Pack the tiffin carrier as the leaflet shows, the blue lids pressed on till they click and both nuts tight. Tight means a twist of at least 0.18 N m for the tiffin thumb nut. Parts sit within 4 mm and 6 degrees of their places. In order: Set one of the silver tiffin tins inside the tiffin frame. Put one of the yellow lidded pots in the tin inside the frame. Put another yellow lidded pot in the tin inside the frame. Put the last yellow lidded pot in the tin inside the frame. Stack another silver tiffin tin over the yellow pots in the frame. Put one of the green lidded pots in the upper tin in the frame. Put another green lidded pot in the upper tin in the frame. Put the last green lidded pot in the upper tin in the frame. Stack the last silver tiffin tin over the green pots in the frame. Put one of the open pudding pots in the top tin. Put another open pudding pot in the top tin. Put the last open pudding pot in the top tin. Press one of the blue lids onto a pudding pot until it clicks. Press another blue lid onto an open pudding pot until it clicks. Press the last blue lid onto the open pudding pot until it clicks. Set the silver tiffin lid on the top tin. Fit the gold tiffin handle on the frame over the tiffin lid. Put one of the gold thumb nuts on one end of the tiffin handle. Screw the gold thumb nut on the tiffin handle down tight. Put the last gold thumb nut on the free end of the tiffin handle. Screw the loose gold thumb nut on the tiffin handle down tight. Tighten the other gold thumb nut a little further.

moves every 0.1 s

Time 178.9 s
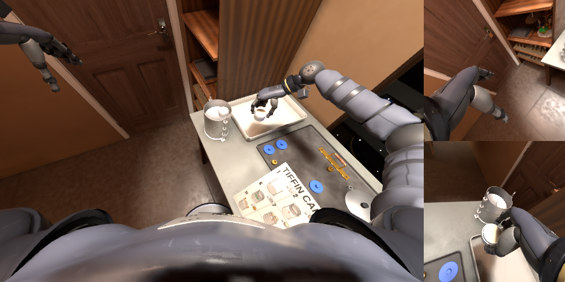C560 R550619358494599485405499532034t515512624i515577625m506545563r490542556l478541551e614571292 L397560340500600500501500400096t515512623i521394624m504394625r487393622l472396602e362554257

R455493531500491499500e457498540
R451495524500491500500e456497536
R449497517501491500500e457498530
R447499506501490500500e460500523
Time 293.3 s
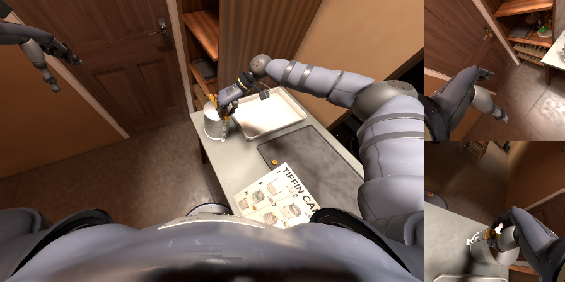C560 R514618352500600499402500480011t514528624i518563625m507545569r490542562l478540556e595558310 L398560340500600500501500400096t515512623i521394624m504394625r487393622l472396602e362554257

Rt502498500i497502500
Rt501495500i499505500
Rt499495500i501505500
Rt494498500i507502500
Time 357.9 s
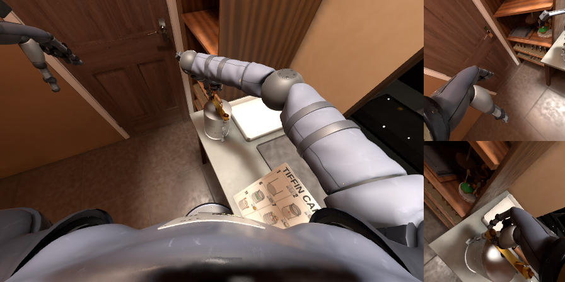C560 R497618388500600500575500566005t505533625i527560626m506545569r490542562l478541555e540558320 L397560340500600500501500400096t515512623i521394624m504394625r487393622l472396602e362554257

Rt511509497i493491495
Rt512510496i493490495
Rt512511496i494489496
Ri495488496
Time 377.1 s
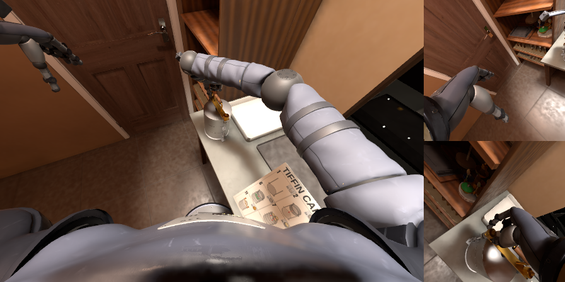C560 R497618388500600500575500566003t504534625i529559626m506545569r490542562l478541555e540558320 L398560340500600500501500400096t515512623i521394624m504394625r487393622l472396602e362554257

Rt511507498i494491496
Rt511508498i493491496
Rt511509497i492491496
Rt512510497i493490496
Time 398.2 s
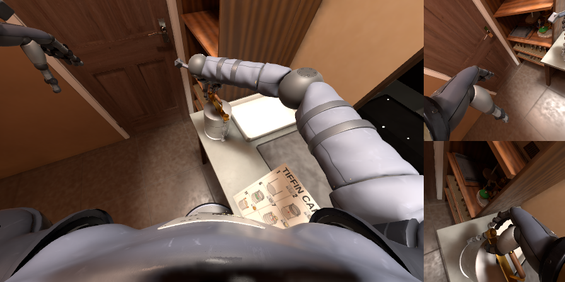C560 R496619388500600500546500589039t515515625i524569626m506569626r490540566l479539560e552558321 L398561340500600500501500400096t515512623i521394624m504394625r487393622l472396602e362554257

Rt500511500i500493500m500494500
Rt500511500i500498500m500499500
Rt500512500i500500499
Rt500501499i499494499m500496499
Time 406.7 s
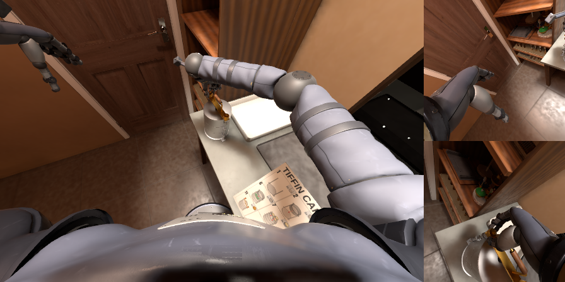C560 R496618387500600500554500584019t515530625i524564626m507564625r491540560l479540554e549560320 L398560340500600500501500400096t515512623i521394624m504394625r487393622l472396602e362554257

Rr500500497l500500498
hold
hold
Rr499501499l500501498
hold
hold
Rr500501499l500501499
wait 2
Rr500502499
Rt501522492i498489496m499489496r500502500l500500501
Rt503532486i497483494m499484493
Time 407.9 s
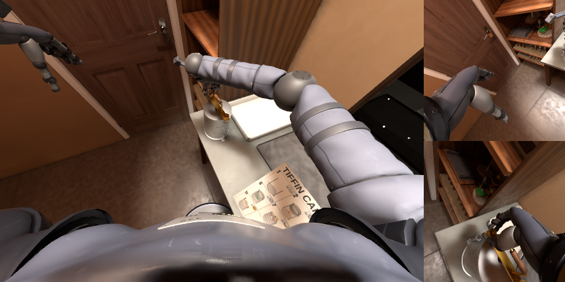C560 R496618387500600500554500584019t515530625i524563626m506564625r490543556l478542551e549560320 L398560340500600500501500400096t515512623i521394624m504394625r487393622l472396602e362554257

R500499500500502500500t503533486
R500499500500505500500t503533485i497483494
R500499500500507500500m499484493l500500499
R500499500500508500500t503532486
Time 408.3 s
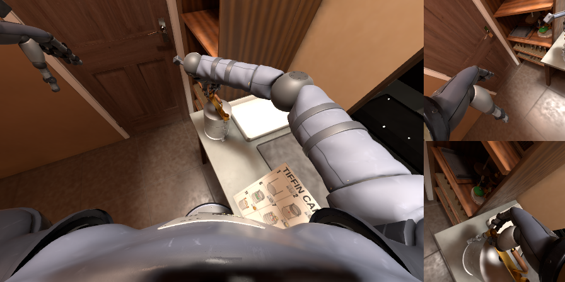C560 R496618387500600500558500581017t515531624i524563625m506564625r490543557l478542551e547560320 L397560340500600500501500400096t515512623i521394624m504394625r487393622l472396602e362554257

R501499500500508500500t503530487i497484494m500485493r500500499
R501499500500508500500
R501500499500508500500t505528489i497486495m500486494
R501500499500508500500t505527489
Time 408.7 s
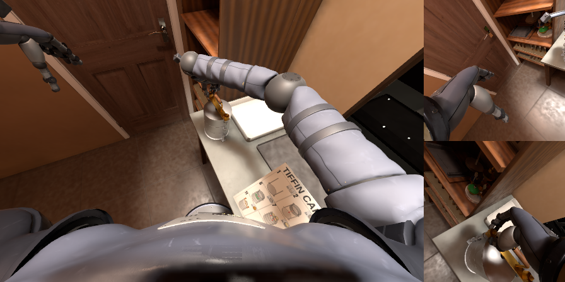C560 R496618387500600500568500573017t512532624i524562625m507564625r490543556l478542550e543560320 L398560340500600500501500400096t515512623i521394624m504394625r487393622l472396602e362554257

R501499499500508500500t506526490i497487496
R501499499499508500500m499486494
R501500499499508500500
R501500499500508500500t508525491
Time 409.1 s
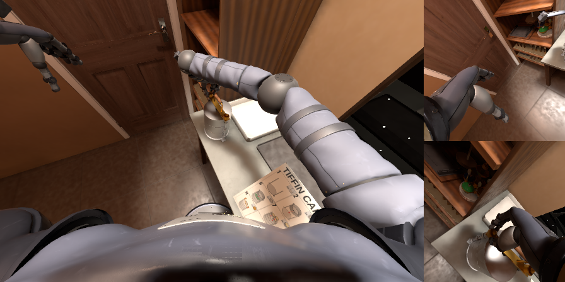C560 R496618387500600500576500565017t511532624i524562625m506564625r490543556l478542550e538561319 L398560340500600500501500400096t515512623i521394624m504394625r487393622l472396602e362554257

R501500499500508500500t509524491i498488496m500487495
R501500498500508500500
R501500498500507500500
Rt510523492i498489496
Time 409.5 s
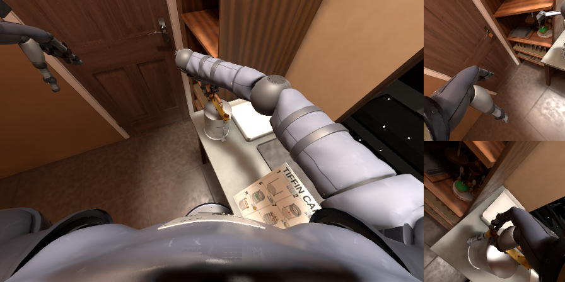C560 R496618387500600500582500557017t510532624i525561625m506564626r490543556l478542550e534561318 L398560340500600500501500400096t515512623i521394624m504394625r487393622l472396602e362554257

Rt511523492
Ri497490496
hold
hold
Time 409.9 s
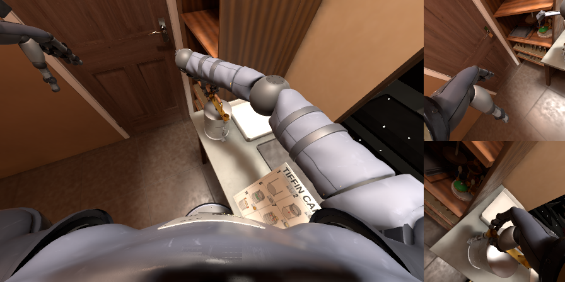C560 R496618387500600500583500556017t511532624i525562625m506564626r490543556l478542550e534561318 L398560340500600500501500400096t515512623i521394624m504394625r487393622l472396602e362554257

R500500499499496500500t506512497i499494499m500493498
R500499499500493500500t499500500i501500500m500499500
R500499499500495500500t500498500i501501500m500501500
Rt500497500i500502500m500503500
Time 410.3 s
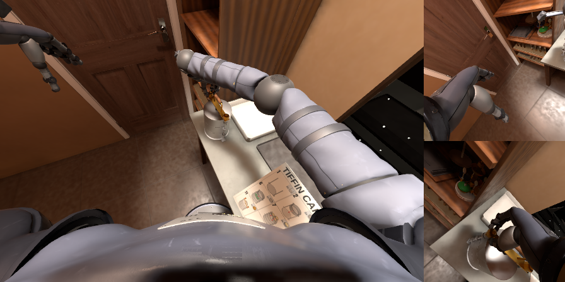C560 R496618387500600500579500561020t511530624i526563626m507565626r490543556l478542550e536561318 L397560340500600500501500400096t515512623i521394624m504394625r487393622l472396602e362554257

Rt500497500i500503500m500504500
Rt501493500i500508500m500508500r500499502l500499501
Rt503494500i499508499m500505499r500497503l501498505
Ri498505500m500502499r500498506l501499504
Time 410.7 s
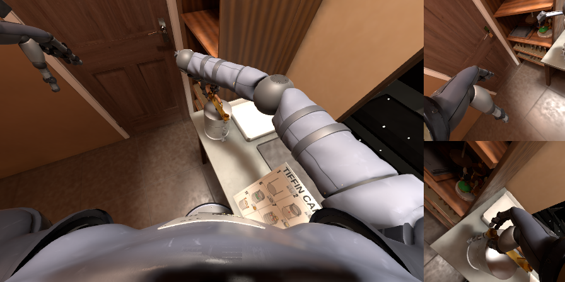C560 R496618387500600500579500561033t512524624i525570625m507572626r490542557l478541552e536561318 L398560340500600500501500400096t515512623i521394624m504394625r487393622l472396602e362554257

Rt503498500r500499504l501499506
Rr500500503
Rt501500500r500500502l500499504
Rr500500502
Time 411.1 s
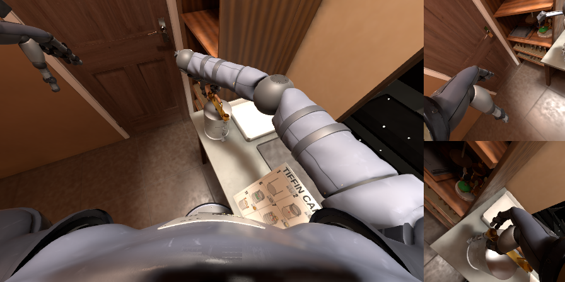C560 R496618387500600500579500561035t514522624i524571626m507572625r490540563l478539558e536561318 L398560340500600500501500400096t515512623i521394624m504394625r487393622l472396602e362554257

Rr500500502
R500500500500497500500r500500502
R500500500500494500500r500500502l501500501
R501500500500490500500r500500502
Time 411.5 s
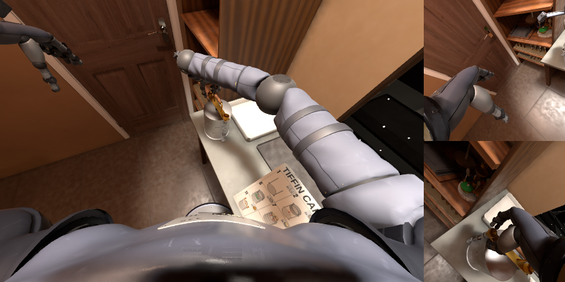C560 R496618387500600500575500566035t514522624i524571626m507572625r490540565l479539560e538561319 L398560340500600500501500400096t515512623i521394624m504394625r487393622l472396602e362554257

R501500500500488500500e518496503
R501500500500487500500
R501500501500488501500
R500500501500491501500
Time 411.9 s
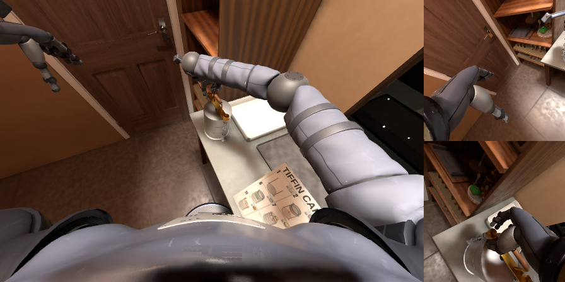C560 R496618388500600500562500578035t514522624i524571626m507572625r490540566l479539560e545560320 L398560340500600500501500400096t515512623i521394624m504394625r487393622l472396602e362554257

R500499500500494500500
hold
R500500500500499500500
hold
hold
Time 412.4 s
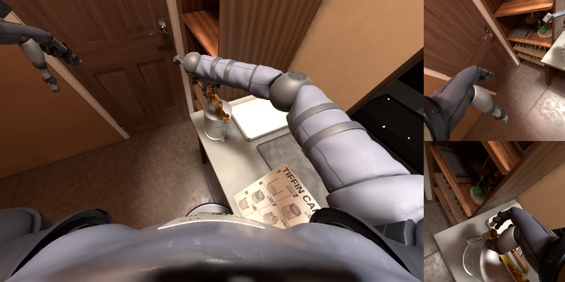C560 R496618387500600500559500581035t514522624i524571626m507572625r490540566l479539560e547560320 L398560340500600500501500400096t515512623i521394624m504394625r487393622l472396602e362554257

Rt501504500i500495500m500496500
Rt501512500i500488500m500488500
Rt500509500i500491500m500491500
Rt500505499i500497499m500498499l500500499
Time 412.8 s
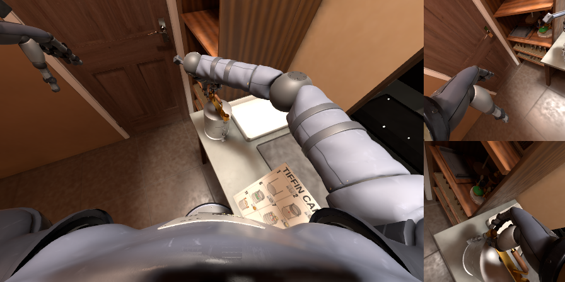C560 R496618388500600500559500581021t515529625i524563626m507565626r490540566l479539560e546560320 L398560340500600500501500400096t515512623i521394624m504394625r487393622l472396602e362554257

Rt500507497i499498498m499497497r500500497l500500497
Rt501511496i499496498m499495497
hold
Ri499495499r500500497l501501497
Rm500494498
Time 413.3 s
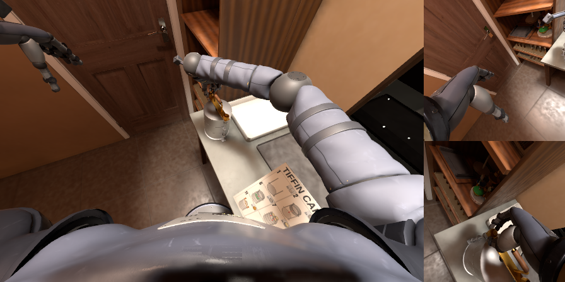C560 R496618387500600499559500581019t515531623i524563625m506565625r490540563l479539557e546560320 L398560340500600500501500400096t515512623i521394624m504394625r487393622l472396602e362554257

Rr500500497
Rr500500497l500500498
hold
Rt500510498r499501497l500500498
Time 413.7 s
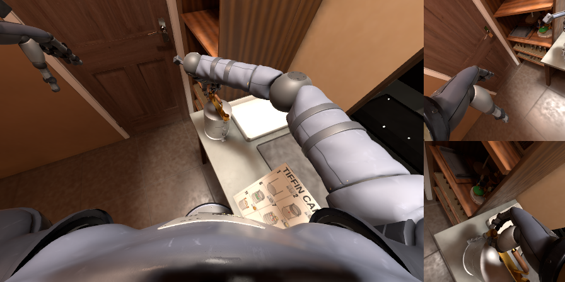C560 R496618387500600500559500581019t515530623i523563625m506565625r491540559l479540553e546560320 L398560340500600500501500400096t515512623i521394624m504394625r487393622l472396602e362554257

hold
hold
Rr500501499l500501499
hold
hold
Rr500501499l500501499
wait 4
R501499499
hold
hold
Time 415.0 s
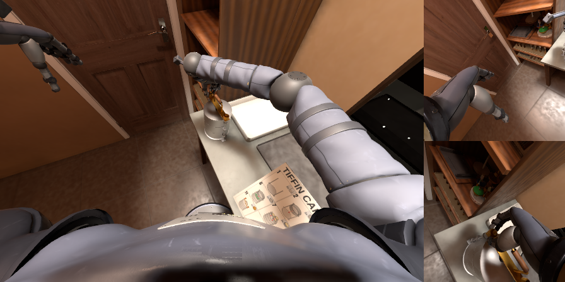C560 R496618387500600499559500581019t515531624i523563625m506565625r490542556l478542551e547560320 L398560340500600500501500400096t515512623i521394624m504394625r487393622l472396602e362554257

Rt501514496i499494498m500493498
Rt502524491i499489496m500488495r500500501l501499501
R501499499500503500500t503530487i498485495m499485494r500501500
R501499499500506500500
R501499499500508500500t503530487i497485495m499483493l500500499
R501499499500508500500
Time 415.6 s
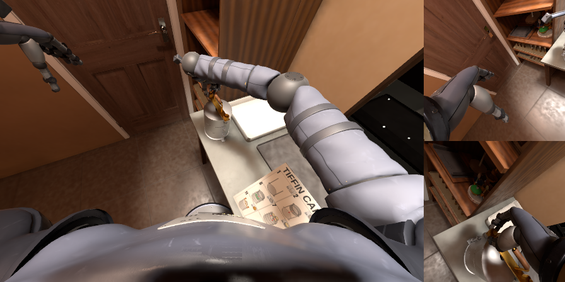C560 R496618387500600499564500576017t515532623i524562625m505565625r490543556l479541552e544560320 L398560340500600500501500400096t515512623i521394624m504394625r487393622l472396602e362554257

R501499499500508500500
R501499499500508500500
R501499499500509500500
R501499499500509500500
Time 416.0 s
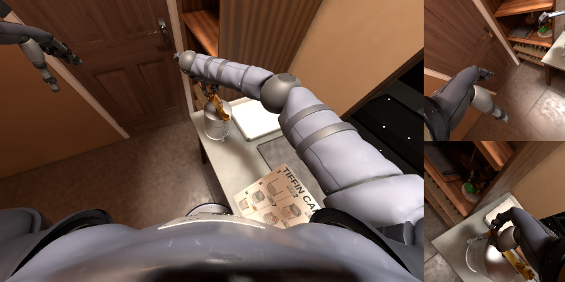C560 R496618387500600500573500568017t513532623i524562625m506565625r490543556l478541551e540560319 L398560340500600500501500400096t515512623i521394624m504394625r487393622l472396602e362554257

R501499499500508500500
R501499498500508500500
R502499498500508500500
R501499498500509500500t508530487
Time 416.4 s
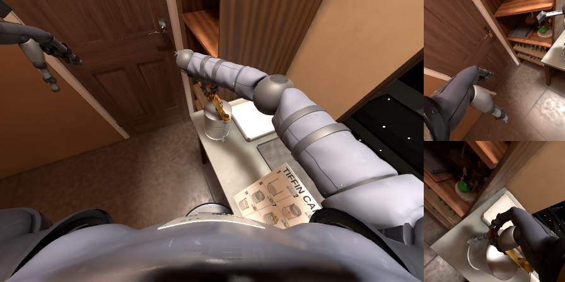C560 R496618387500600500580500560017t511532623i524561625m506565625r490543556l478541551e536561318 L398560340500600500501500400096t515512623i521394624m504394625r487393622l472396602e362554257

R501499499500509500500
R501499499500508500500
R502499498500505500500t511530487
hold
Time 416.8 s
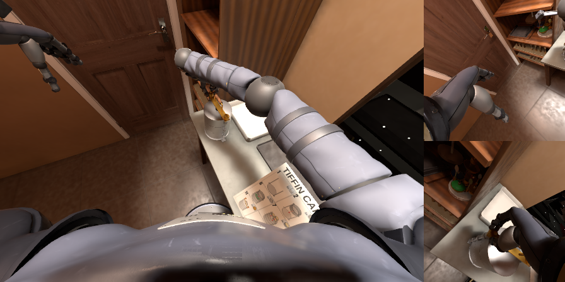C560 R496618388500600500586500551016t510532623i524561625m506566625r490543556l478541551e531561316 L398560340500600500501500400096t515512623i521394624m504394625r487393622l472396602e362554257

hold
hold
hold
R501499499500500500500t512530487
hold
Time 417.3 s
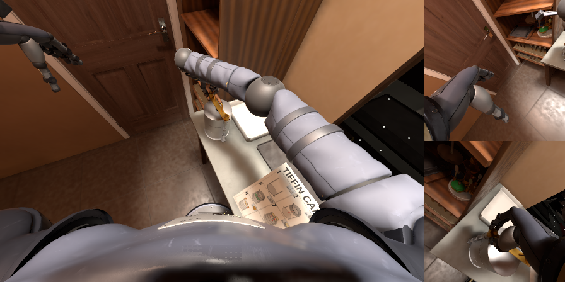C560 R496618388500600500586500552016t511532623i524561625m506566625r490543556l478541551e531561316 L398560340500600500501500400096t515512623i521394624m504394625r487393622l472396602e362554257

hold
Rt513530487m499482492
R500499499500500500500
hold
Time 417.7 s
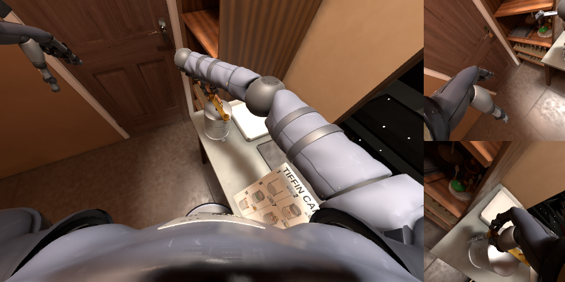C560 R496618388500600500585500552016t512532623i524561625m505565625r490543556l478541551e531561317 L398560340500600500501500400096t515512623i521394624m504394625r487393622l472396602e362554257

hold
hold
R501499499500498500500t509522492i498490496m501488495
R501499498499495500500t503507498i499497499m500496499
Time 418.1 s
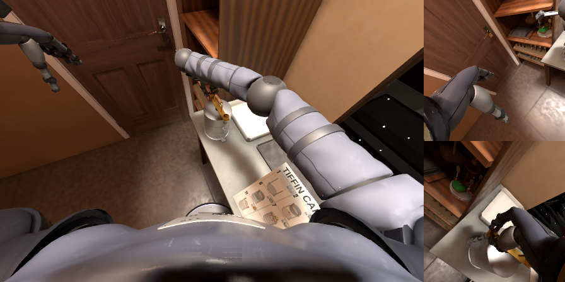C560 R496618388500600500584500554017t513532624i524561625m505565625r490543556l478541551e532561317 L398560340500600500501500400096t515512623i521394624m504394625r487393622l472396602e362554257

Rt500499500i500501500m500501500
Rt499498500i500502500m499502500
R501500499500500500500t499497500i500503500m499503500
Rt500495500i500504500m500504500
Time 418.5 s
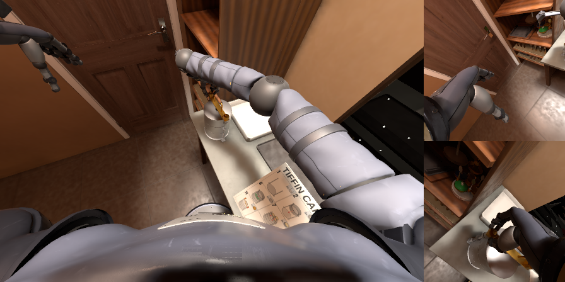C560 R496618387500600500582500557023t512529624i524565625m505568626r490543556l478541551e533561318 L398560340500600500501500400096t515512623i521394624m504394625r487393622l472396602e362554257

Rt501493500i499507500m501506500r500500503l501498502
Rt502494500m501503500r500498506l500498505
Rm501501500r500498504
Rt502499501i500501500r500498506
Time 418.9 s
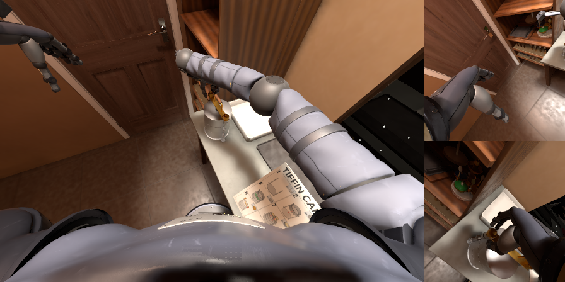C560 R496618387500600500582500557035t514522624i523571625m506572626r490541561l478539555e533561318 L397560340500600500501500400096t515512623i521394624m504394625r487393622l472396602e362554257

Rr500499505l500501503
hold
Rl500500503
R500499500500496500500
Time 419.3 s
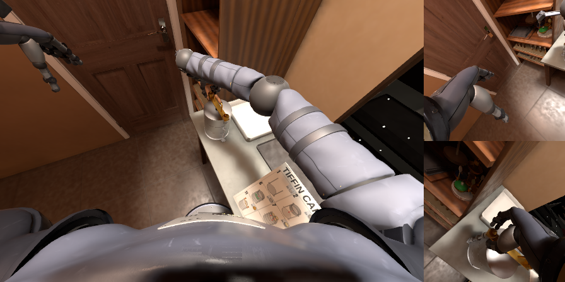C560 R496618387500600500582500557034t515522625i524571625m506572626r490540566l478540558e533561318 L398560340500600500501500400096t515512623i521394624m504394625r487393622l472396602e362554257

R500499500500492500500l501499502
R501499500500487500500
R501500499500484501500
R501500499500482501500
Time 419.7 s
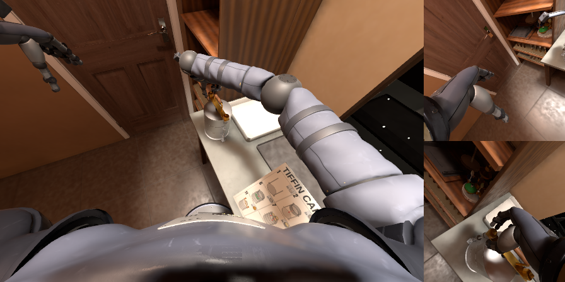C560 R496618387500600500569500572034t515522625i524571625m506572626r490540566l479539560e541561319 L398560340500600500501500400096t515512623i521394624m504394625r487393622l472396602e362554257

R501500499500482500500
R500499500500482500500
R500499500500481500500e522496502
R500499500500481501500
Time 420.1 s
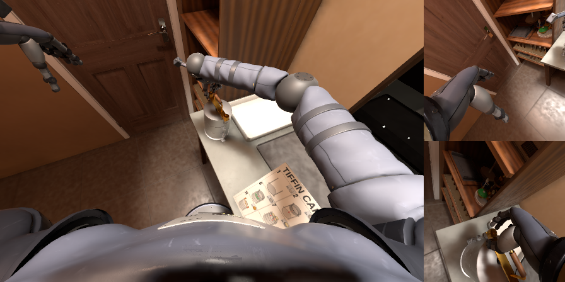C560 R496618387501600500546500589034t515522625i524571625m506572626r490540566l479539560e551561320 L398560340500600500501500400096t515512623i521394624m504394625r487393622l472396602e362554257

R500500500500482501500
R501500500500483500500
R501499500500484500500
R500499500500487501500
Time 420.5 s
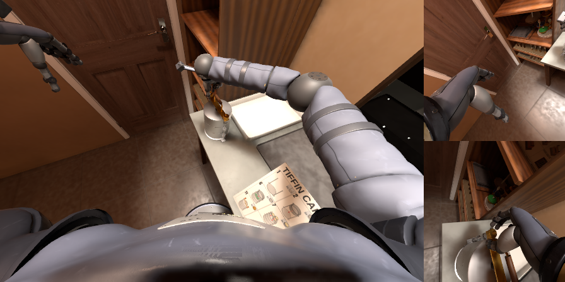C560 R496618387500600500523500597034t515522625i524571625m506572626r490540566l479539560e558560320 L397560340500600500501500400096t515512623i521394624m504394625r487393622l472396602e362554257

R500500500500491501500
R500500499
R500500499500499500500
R500500500
hold
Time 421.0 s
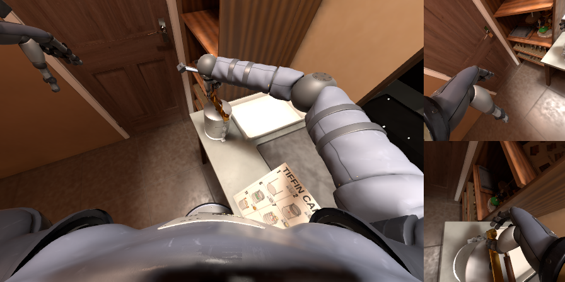C560 R496618387500600500518500598034t515522625i524571625m506572626r490540566l479539560e561561320 L398560340500600500501500400096t515512623i521394624m504394625r487393622l472396602e362554257

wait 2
Rt500510500i500492500m500491500
Rt500512500i500489500m500488500
Rt500507500i500489500
Rt500501499i500495500m500500499
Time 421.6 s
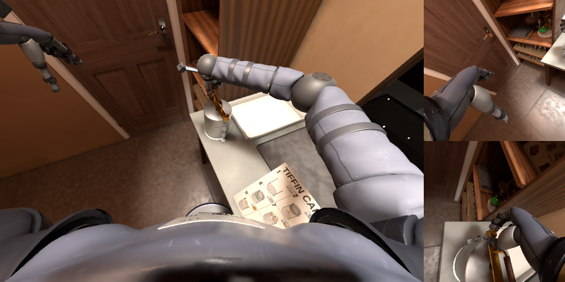C560 R496618387500600500518500598020t515529625i524563626m506565627r490540566l479539560e561561320 L398560340500600500501500400096t515512623i521394624m504394625r487393622l472396602e362554257

Rt500506498i500499499m500496498
R500500499t501512497i499498499m500494498r500500498l500500498
Rt501515496i499496498m500492497r500500497
Rt501511497i499496499m500493498l501500497
Rm500493497r500500497l501501497
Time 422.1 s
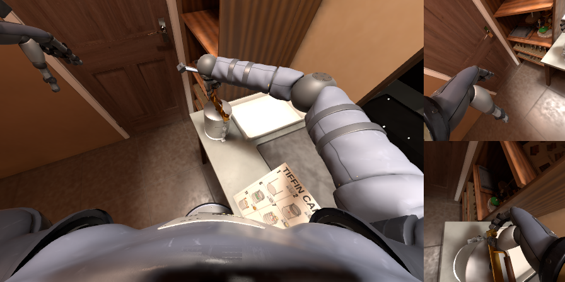C560 R496618387500600500518500598019t515531625i524563625m506565626r490540563l479539557e561561320 L398560340500600500501500400096t515512623i521394624m504394625r487393622l472396602e362554257

Rr500500497
Rl500500498
Rr500500497l500500498
hold
Rr500500497l500501498
hold
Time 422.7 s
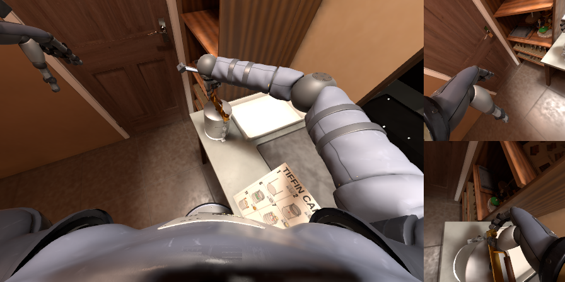C560 R496618387500600500518500598019t515530625i524563625m506565626r491540558l479540553e561561320 L398560340500600500501500400096t515512623i521394624m504394625r487393622l472396602e362554257

hold
Rr499501499l500501498
hold
hold
Rr500501499
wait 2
Rt501517495i499494498m499490496r500501500
Rt502524491i498490496m499486494l500500501
R500499500500503500500t502525491i498489496
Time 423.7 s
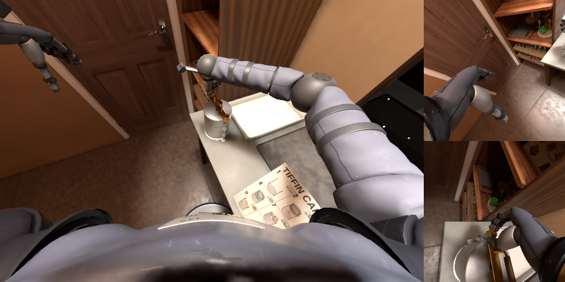C560 R496618387500600500518500598018t515531624i524562625m506565626r490542556l478541551e561561320 L398560340500600500501500400096t515512623i521394624m504394625r487393622l472396602e362554257

R501499500500506500500
R501499500500508500500t503528489i498489496m500484493r500501499l500500499
R500499500500508500500t504531487i498488495m500483492
R500499499500508500500t505534485i498486495m499481491
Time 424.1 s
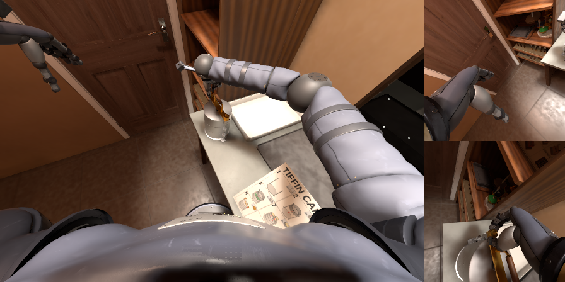C560 R496618387500600500527500596017t514531624i523561624m507565626r490543556l478541551e558561320 L398560340500600500501500400096t515512623i521394624m504394625r487393622l472396602e362554257

R501499499500508500500i498487495
R501499499500508500500e492497501
R501499500500509500500t507532486
R501499500500509500500t507531487i497488496m500481492
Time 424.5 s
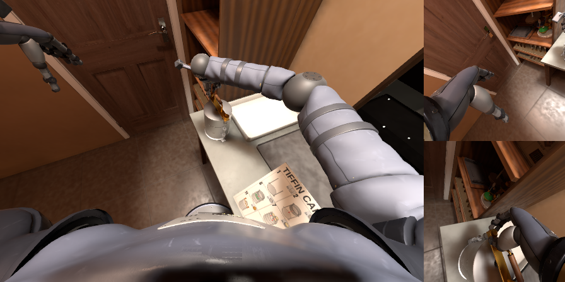C560 R496618387500600500539500592016t512532624i524560624m505565626r490543556l478541551e555560320 L398560340500600500501500400096t515512623i521394624m504394625r487393622l472396602e362554257

R501499499500508500500t508530487i497489496
R501499499500508500500t508529488m500482492
R501500499500508500500t509528489i498489496
R501499499500508499500t509527489i498490496m501483492
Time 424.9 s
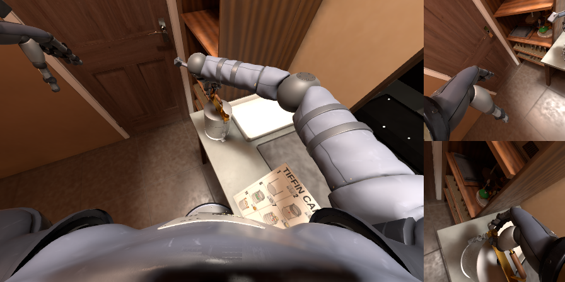C560 R496618387500600500549500587016t511532624i524561625m505565626r490543556l478541551e551561320 L398560340500600500501500400096t515512623i521394624m504394625r487393622l472396602e362554257

R501499499500508500500t510527490m501483493
R500500499500506500500t510526490
Rm499483493
R500499499t511526490
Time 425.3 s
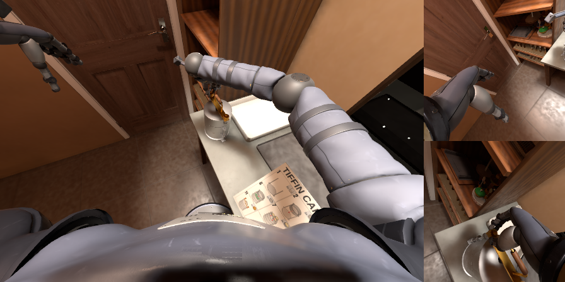C560 R496618387500600500555500583017t511532624i524561624m507566626r490543556l478541551e549561320 L398560340500600500501500400096t515512623i521394624m504394625r487393622l472396602e362554257

hold
hold
R500499499500500500500t511525491i498491497m499484493
R500499499500496500500t506512497i499495499m500492497
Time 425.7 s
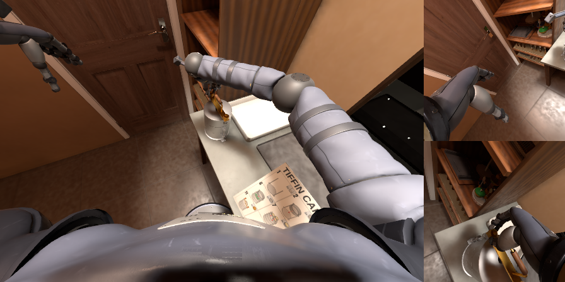C560 R496618387500600500555500584017t511532624i524561625m506566626r490543556l478541551e549561320 L398560340500600500501500400096t515512623i521394624m504394625r487393622l472396602e362554257

R500499499500493500500t500499500i500501500m501500500
Rt499498500i500501500m500502500
R500500499t499497500i500503500m500503500
Rt500497500i500503500m500503500
